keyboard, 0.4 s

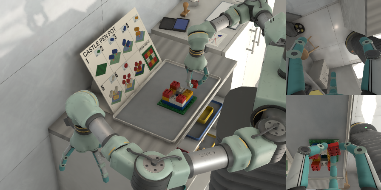R 211 1281 1572, 0 100 1, 45 1 -89, 32, tips 0 -25 146, 20 12 146, -20 12 146. L -170 1112 971, 0 100 0, 31 0 95, 142, tips 0 82 147, 71 -41 147, -71 -41 147. Base. Camera 2171, 0 65 76, 100 0 0

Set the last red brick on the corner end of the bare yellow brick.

R> a15 f4 s11 e8 x15
